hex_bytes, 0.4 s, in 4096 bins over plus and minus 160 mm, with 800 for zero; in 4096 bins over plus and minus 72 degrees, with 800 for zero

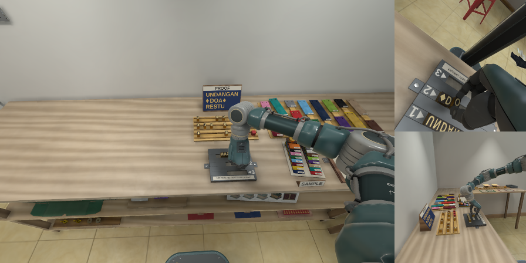R 166 611 330, 1 98 18, 3 18 -98, 5, tips 15 33 124, 15 62 125, 7 45 63, -10 43 56, -22 41 51. Base. Camera 651, 0 78 62, 100 0 0

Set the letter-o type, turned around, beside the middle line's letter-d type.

8177DA85E7088087FDFFF800800800800800800800800800800800800800800800800800800
